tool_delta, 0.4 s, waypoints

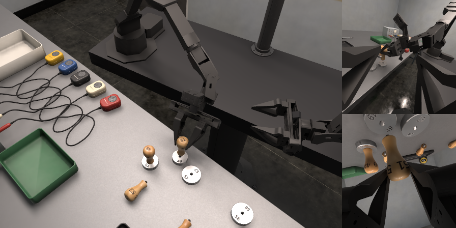R 26 660 449, -42 53 -74, 86 -2 -50, 31. L 218 576 470, -98 0 21, 21 0 98, 66. Camera 756, 0 76 65, 100 1 0

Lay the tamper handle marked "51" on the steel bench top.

R482502516493521535490 L500500500500500500500
